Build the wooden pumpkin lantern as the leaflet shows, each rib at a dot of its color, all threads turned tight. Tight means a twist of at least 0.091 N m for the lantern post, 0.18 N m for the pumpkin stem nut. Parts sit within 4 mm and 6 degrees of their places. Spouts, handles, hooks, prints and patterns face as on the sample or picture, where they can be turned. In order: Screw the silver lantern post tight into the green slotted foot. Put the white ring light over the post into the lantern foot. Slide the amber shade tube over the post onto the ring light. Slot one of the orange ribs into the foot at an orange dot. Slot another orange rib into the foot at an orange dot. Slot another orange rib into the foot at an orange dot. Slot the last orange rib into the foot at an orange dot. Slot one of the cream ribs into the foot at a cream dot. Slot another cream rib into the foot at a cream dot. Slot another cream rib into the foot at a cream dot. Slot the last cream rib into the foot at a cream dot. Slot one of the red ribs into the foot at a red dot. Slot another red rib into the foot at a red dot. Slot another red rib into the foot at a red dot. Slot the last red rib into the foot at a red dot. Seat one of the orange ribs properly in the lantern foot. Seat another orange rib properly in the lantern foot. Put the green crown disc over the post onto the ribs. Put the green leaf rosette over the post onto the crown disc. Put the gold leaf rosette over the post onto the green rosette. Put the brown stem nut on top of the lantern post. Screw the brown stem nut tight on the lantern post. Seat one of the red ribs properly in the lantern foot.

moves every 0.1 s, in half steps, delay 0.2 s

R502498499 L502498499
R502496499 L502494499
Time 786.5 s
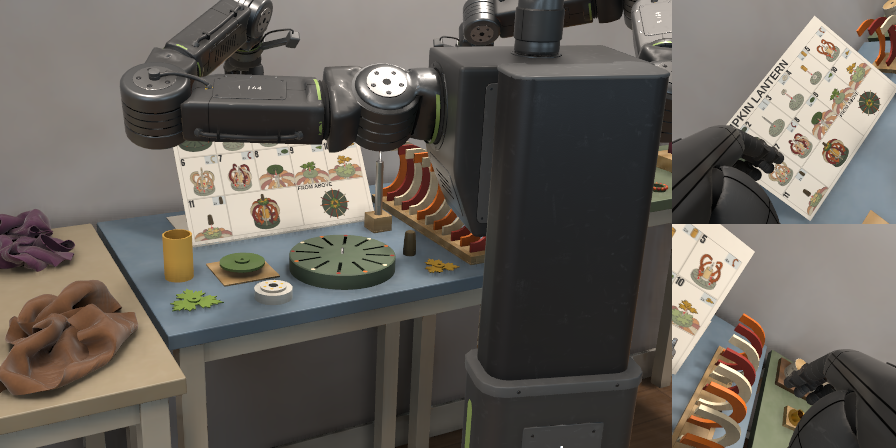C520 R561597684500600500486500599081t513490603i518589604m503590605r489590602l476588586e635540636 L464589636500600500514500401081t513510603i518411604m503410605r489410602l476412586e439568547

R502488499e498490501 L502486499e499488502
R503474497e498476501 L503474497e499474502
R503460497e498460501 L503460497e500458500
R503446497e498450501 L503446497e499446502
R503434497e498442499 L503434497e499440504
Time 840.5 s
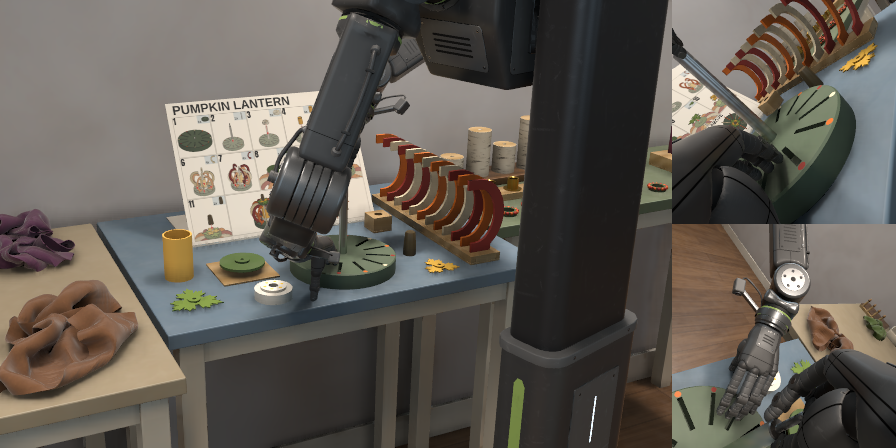C520 R505624643501600499436500423000t504531605i520548606m505537561r492535553l481534547e578543683 L496663617510595528467530410081t513511603i518410604m503410605r489410602l476412586e491590522

Rt509507498i496493497
hold
Rt507508497
Rt503498500i499501500
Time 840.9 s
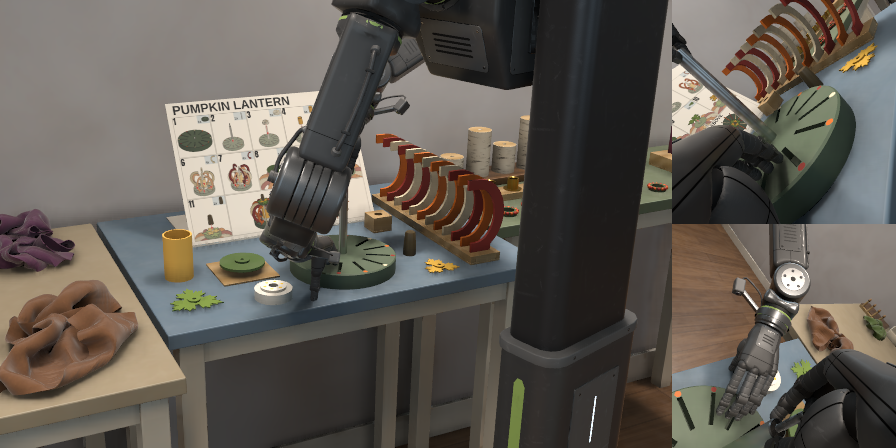C520 R505624643501600499436500423003t510528605i515551605m505537561r492535553l481534547e578543683 L496663617510595528467530410081t513511603i518410604m503410605r489410602l476412586e491590522

Rt502495500i499504500 Lm500515503
Rt501495500i499504500
Rt497497500i503503500
Rt491500500i508500500
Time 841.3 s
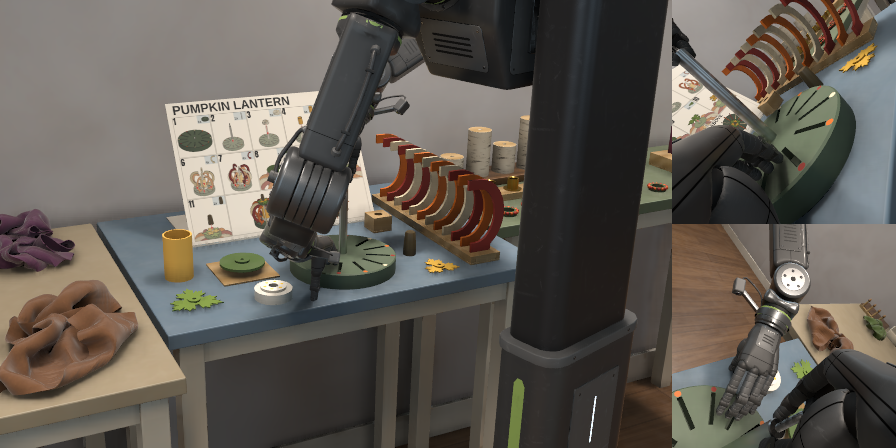C520 R505624643501600499436500423008t513525605i513554605m505537561r492535553l481534547e578543683 L496663617510595528467530410081t513511603i518410604m503410605r489410602l476412586e491590522

Rt488504500i511496500
Rt489506500i509494500
Rt496507499i504493499
Rt503509499i498492498
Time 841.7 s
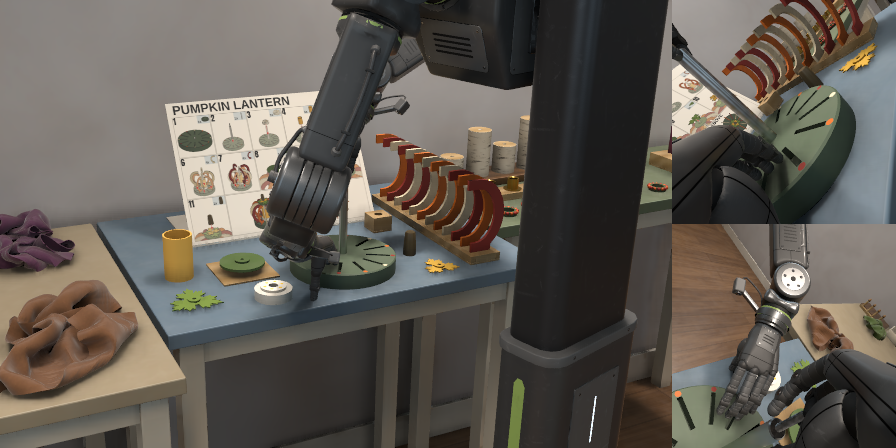C520 R505624643501600499436500423008t503525605i522553606m505537561r492535553l481534547e578543683 L496663617510595528467530410081t513511603i518410604m503410605r489410602l476412586e491590522

Rt508510499i495491498
Rt508506500 Lm500515502
Ri496495499
R500502500t507504499
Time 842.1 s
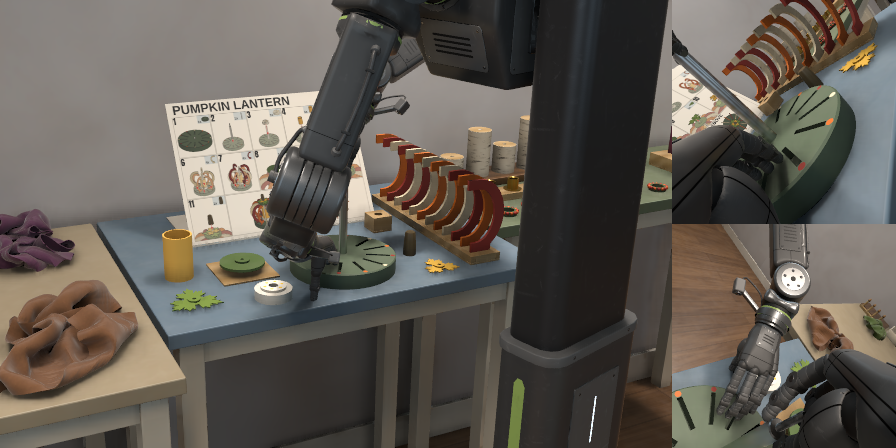C520 R505624643501600499436500423000t503532604i522547605m505537561r492535553l481534547e578543683 L496663617510595528467530410081t513511603i518410604m503410605r489410602l476412586e491590522

Rt508504498i496495497
Rt509505498i496495497
Ri496494497
Rt509507498i496494498
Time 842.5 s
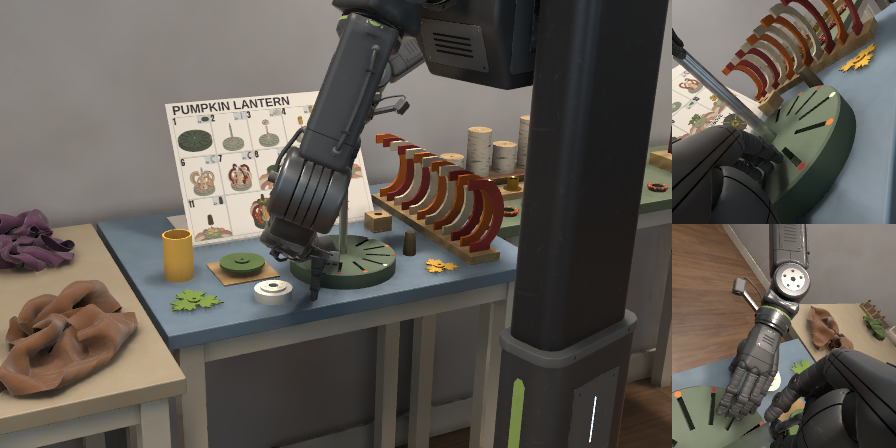C520 R505624643501600499436500423000t505530604i520548605m505537561r492535553l481534547e578543683 L496663617510595528467530410081t513511603i518410604m503410605r489410602l476412586e491590522

R502500501
Rt508508497
Rt504499500i498501500
Rt503496500i498503500
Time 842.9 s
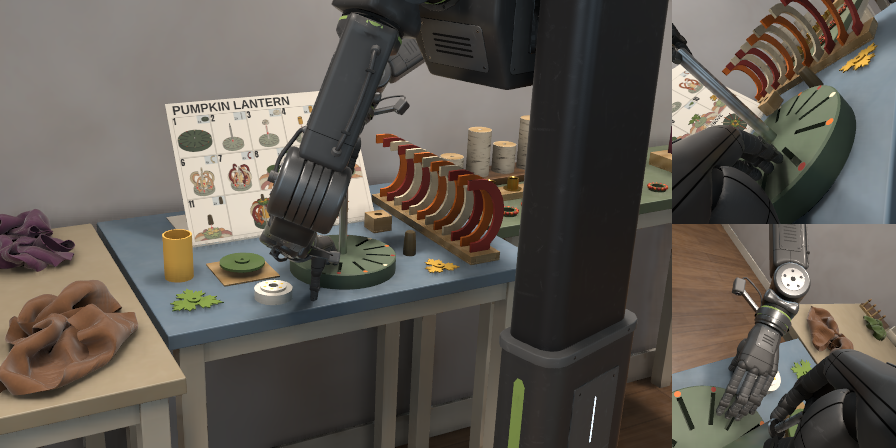C520 R505624643501600499436500423004t510528605i515551606m505537561r492535553l481534547e578543683 L496663617510595528467530410081t513511603i518410604m503410605r489410602l476412586e491590522

Rt502495500i498505500
Rt499496500i501503500 Lm500514503
Rt493499500i506501500
Rt488503500i510497500
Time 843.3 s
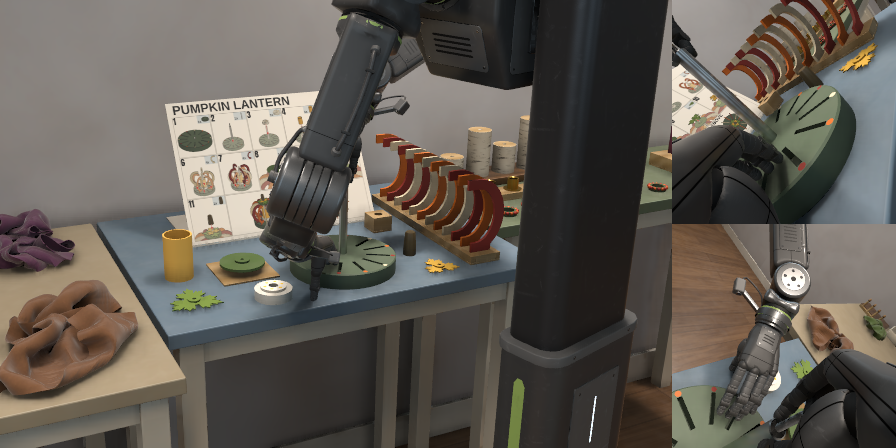C520 R505624643501600499436500423010t513523605i513554606m505537561r492535553l481534547e578543683 L496663617510595528467530410081t513511603i518410604m503410605r489410602l476412586e491590522

Rt488506500i511495500
Rt493507499i506494499
Rt501508499i500493498
Rt506509499i495491498
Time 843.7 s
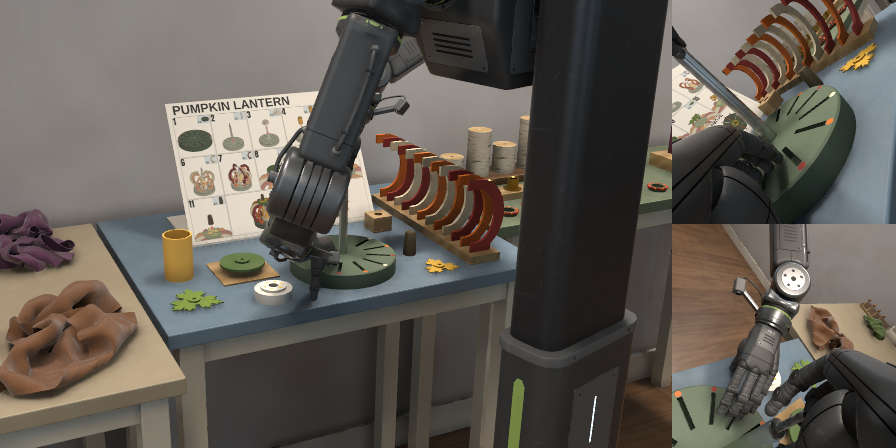C520 R505624643501600499436500423006t501526605i524552606m505537561r492535553l481534547e578543683 L496663617510595528467530410081t513511603i518410604m504410605r489410602l476412586e491590522

Rt508509499i495491498
Rt507505500i496494499
Rt507504499i497495498
Rt508504499i497495498 Lm500515502
